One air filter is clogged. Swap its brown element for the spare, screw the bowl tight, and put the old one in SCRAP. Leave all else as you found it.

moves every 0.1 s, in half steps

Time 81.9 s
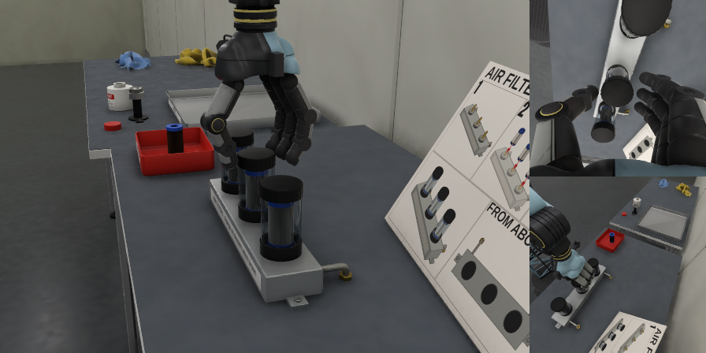C522 R495571460500600500582500558066t500454676i530544678m500544678r470544678e407432432

R502500499500396500500
R499498498500396500500
R498500501500396500500e507518449
R500500500500396500500
R502500499500396500500
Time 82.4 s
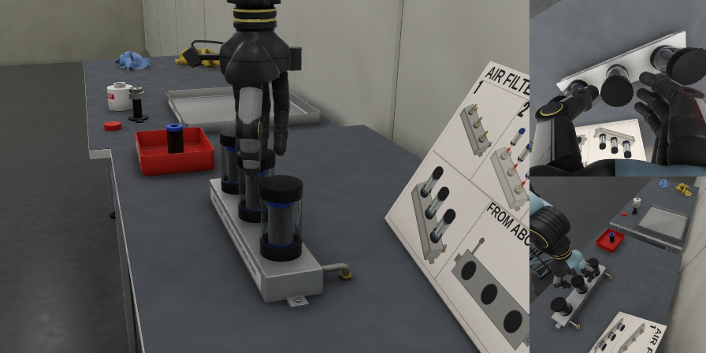C522 R495571460500600500505500600066t500454676i530544678m500544678r470544678e409436420

R500500500500396500500
R501500502500396500500
R499502498500396500500
R499500498500396500500e510532445
R500500500500398500500
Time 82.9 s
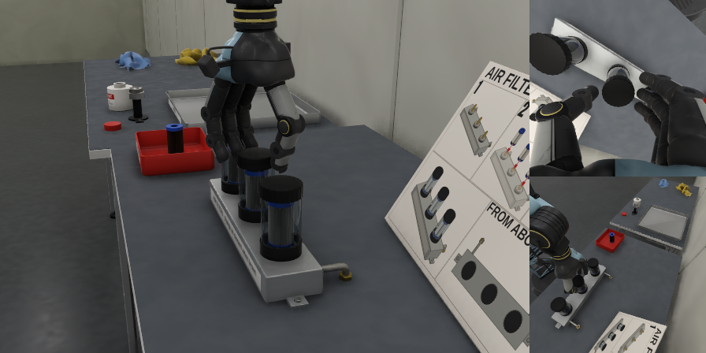C522 R495571460500600500424500565066t500454676i530544678m500544678r470544678e411442408

R502500499500398500500
R500500500500400500500
R498500501500400500500
R500500500500402500500
R500500500500422500500
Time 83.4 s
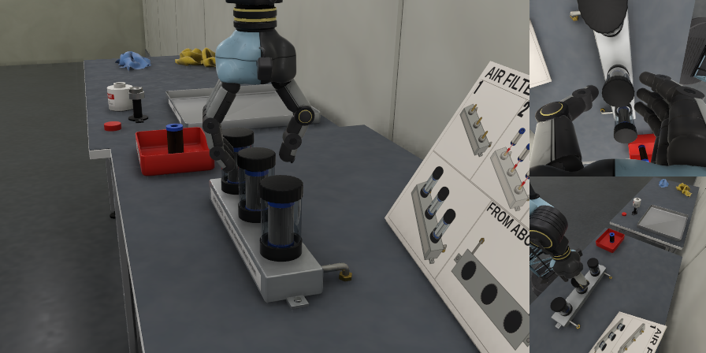C522 R495571459500600500402500483066t500454676i530544678m500544678r470544678e413450396

R501500502500458500500e506522476
hold
hold
R500500500t500502500i500498500m500498500r500499500
Rt500505500i500495500m500495500r500495500
